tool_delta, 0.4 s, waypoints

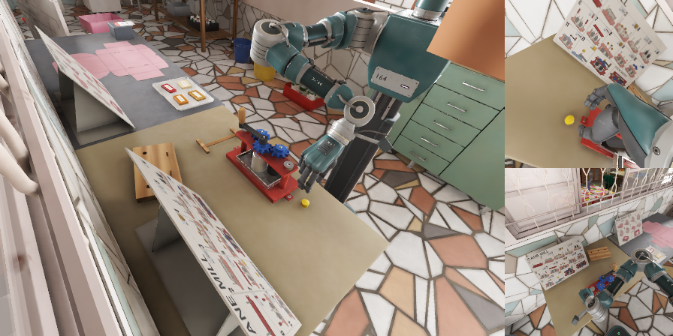R 228 495 453, 0 100 1, -79 0 -62, 40, tips 15 19 124, 24 74 126, 6 74 126, -10 40 66, -22 40 59. Base. Camera 592, 8 71 70, 99 -11 0

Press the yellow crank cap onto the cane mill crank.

R504500557500500500501t500499501m500500500r500500499l500500500 B500500500
